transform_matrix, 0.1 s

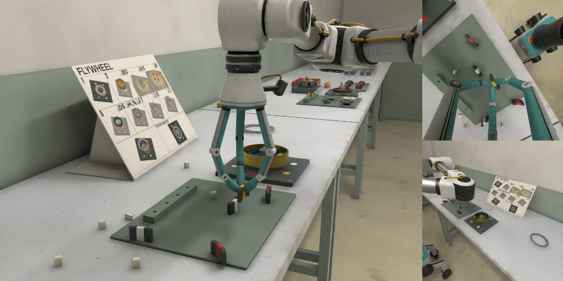R 458 -90 74, 0 0 -100, -41 91 0, 8, tips 0 -10 198, 10 6 199, -8 5 198. Base. Camera 207 598 356, 39 -88 -26, -91 -41 0
matrix: -0.914 -0.406 0.002 0.458 -0.406 0.914 0.005 -0.090 -0.003 0.004 -1.000 0.074; gripper: 0.008; thumb: 0.000 -0.010 0.198; index: 0.010 0.006 0.199; middle: -0.008 0.005 0.198
base: 0.000 0.000 0.000

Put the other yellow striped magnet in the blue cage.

matrix: -0.934 -0.358 0.001 0.469 -0.358 0.934 0.006 -0.131 -0.003 0.005 -1.000 0.085; gripper: 0.000; thumb: 0.000 -0.009 0.198; index: 0.005 0.001 0.197; middle: -0.006 0.006 0.198
